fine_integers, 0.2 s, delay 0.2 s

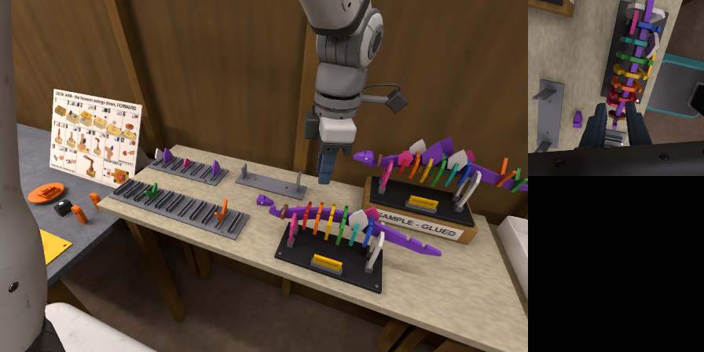R 501 -144 191, -1 0 -100, -95 -31 1, 22. Base. Camera 109 -178 471, 74 29 -61, 37 -93 1
50072,-14447,19070,25372,-18449,-82,2167,0,0,0

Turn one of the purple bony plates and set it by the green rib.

53063,-6608,16894,27936,-14463,-74,2167,6,-1,-1
